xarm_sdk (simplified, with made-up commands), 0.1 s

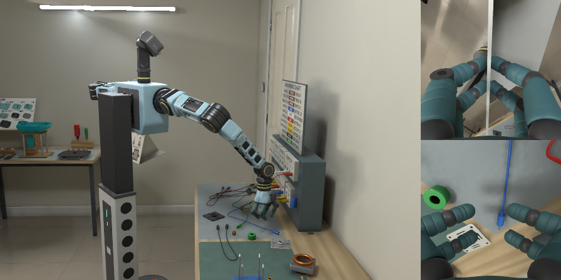R 297 -601 56, 1 -7 -100, 97 23 0, 31, tips 19 -24 109, 19 24 109, -19 24 109, -19 -24 109. L 247 518 361, -25 0 -97, 97 0 -25, 0, tips 19 4 129, 19 -9 129, -19 -9 130, -19 3 129. Base. Camera -769 -1655 713, 58 79 -21, 81 -59 1
right.set_servo_cartesian([297.3, -601.4, 55.9, -179.8, 3.9, 103.1])
right.set_gripper_position(237)
right.move_thumb(18.6, -23.6, 109.1)
right.move_index(18.6, 23.8, 109.2)
right.move_middle(-18.6, 23.9, 109.1)
right.move_ring(-18.6, -23.8, 109.1)
left.set_servo_cartesian([247.3, 517.7, 360.5, -165.4, 0.2, 89.8])
left.set_gripper_position(0)
left.move_thumb(18.6, 4.0, 129.0)
left.move_index(18.6, -8.6, 129.1)
left.move_middle(-18.6, -9.4, 129.6)
left.move_ring(-18.6, 2.7, 129.4)
base.move(0.0, 0.0, 0.0)

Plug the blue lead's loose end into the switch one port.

right.set_servo_cartesian([320.2, -615.6, 34.6, -179.9, 4.7, 103.0])
right.set_gripper_position(234)
right.move_thumb(18.6, -22.7, 109.0)
right.move_index(18.6, 24.0, 109.1)
right.move_middle(-18.6, 23.6, 109.0)
right.move_ring(-18.6, -23.0, 108.9)
left.set_servo_cartesian([247.5, 517.7, 361.2, -165.4, 0.1, 89.8])
left.move_thumb(19.0, -14.1, 118.0)
left.move_index(18.6, 23.9, 104.6)
left.move_middle(-17.6, 28.6, 96.7)
left.move_ring(-18.6, -31.3, 101.5)
